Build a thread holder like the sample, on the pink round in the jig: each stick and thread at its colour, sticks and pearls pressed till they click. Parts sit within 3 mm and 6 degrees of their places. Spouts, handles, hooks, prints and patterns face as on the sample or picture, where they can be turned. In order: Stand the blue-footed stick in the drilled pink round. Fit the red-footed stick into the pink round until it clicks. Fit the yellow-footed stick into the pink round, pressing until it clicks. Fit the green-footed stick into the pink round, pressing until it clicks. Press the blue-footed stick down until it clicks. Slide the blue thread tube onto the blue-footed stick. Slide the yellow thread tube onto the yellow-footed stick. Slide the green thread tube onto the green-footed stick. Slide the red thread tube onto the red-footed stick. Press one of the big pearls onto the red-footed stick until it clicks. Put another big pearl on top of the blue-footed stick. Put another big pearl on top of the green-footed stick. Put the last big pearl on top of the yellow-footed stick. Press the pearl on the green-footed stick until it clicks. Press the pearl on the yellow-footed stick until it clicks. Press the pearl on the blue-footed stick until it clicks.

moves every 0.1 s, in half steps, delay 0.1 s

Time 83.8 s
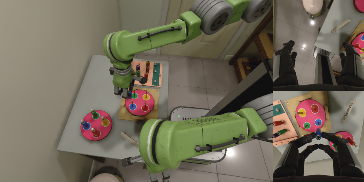C559 R487637332499600500465500406010t518487646i518513645m482505643r482494643e558569364 L513634266501600500473500596127t518574647i518426647m482426647r482574647e585589285

R507502500
R515510494502500499500
R519518492502500496500
R512522496
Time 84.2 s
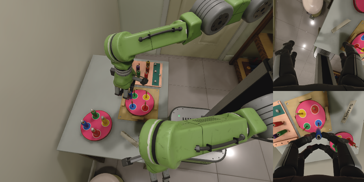C559 R488638331499600501465501406010t518487646i518514646m482505643r482494643e559570363 L512634266501600500473500596127t518574647i518426647m482426647r482574647e585589285

R504522502502500499500e493514497
R501522502502500499500
R504532502
R505550504
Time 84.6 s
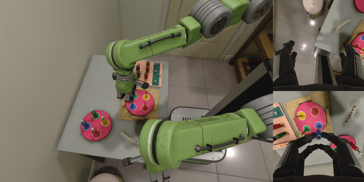C559 R490642331501600502465502406010t518488645i518514646m482505643r482494643e558572362 L513634266501600500473500596127t518574647i518426647m482426647r482574647e585589285

R507568507
R502558503500500500500
R504548502
R504532502
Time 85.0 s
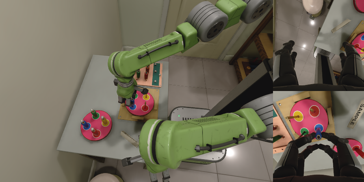C559 R490654331503600502465503406010t518487645i518514646m482505643r482494643e557575362 L512634266501600500473500596127t518574647i518426647m482426647r482574647e585589285

R504516502
hold
R502500503
hold
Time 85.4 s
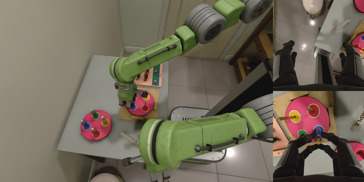C559 R490659331502600502465503406010t518487645i518514646m482505643r482494643e557577362 L513634266501600500473500596127t518574647i518426647m482426647r482574647e585589285

hold
Rt500505498i500493497m500496498r500504498
R503498500t499500500i500499500m500499500r500501500
Rt500499500i500501500m500501500r500499500
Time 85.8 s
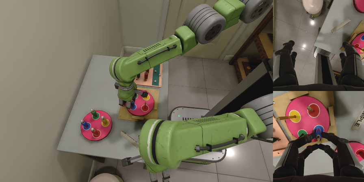C559 R490659331502600502465503406010t518487645i518514646m482506643r482494643e557577362 L512634266501600500473500596127t518574647i518426647m482426647r482574647e585589285

Rt500499500i500501500m500502500r500498500
Rt501498500i500502500m500502500r500498500
R501494502i500502500m500503500r500497500
R501478502t500491500i500509500m500512502r500489502
